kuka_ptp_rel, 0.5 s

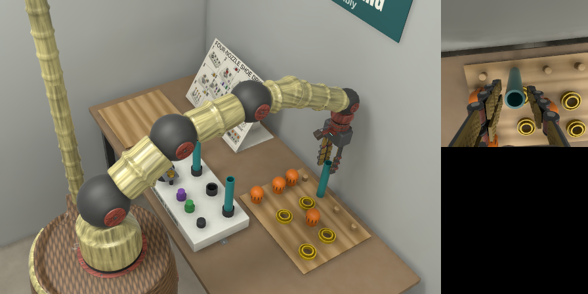R joints -16 60 15 43 0 63 5, 813 220 922, -1 0 -100, 17 -98 0, 40. Torso joints 295. Base. Camera 27 -809 2144, 25 68 -69, 95 -31 4

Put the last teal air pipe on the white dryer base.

PTP_REL {A1 0.05, A2 0.29, A3 -0.12, A4 -0.25, A5 -0.01, A6 0.17, A7 -0.05}
GRIP(24.6)
